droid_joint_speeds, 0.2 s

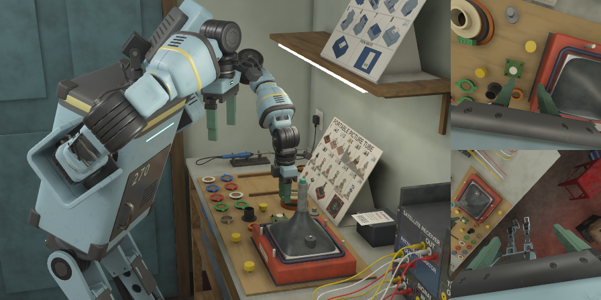R joints 148 37 -84 96 -56 112 -113, 402 -182 527, 0 0 -100, 0 -100 0, 110. L joints -37 127 29 115 -85 52 82, 422 342 126, 0 1 -100, 53 -85 -1, 44. Torso joints 452. Base. Camera 844 -1352 926, -33 88 -34, 94 34 -2

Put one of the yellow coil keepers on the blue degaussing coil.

[0.00, 0.00, 0.00, 0.00, 0.00, 0.00, 0.00, 0.00, 0.39, -0.43, -0.27, 0.29, -0.16, 0.15, -0.12, 0.60, 0.000, 0.000, 0.000, 0.00]
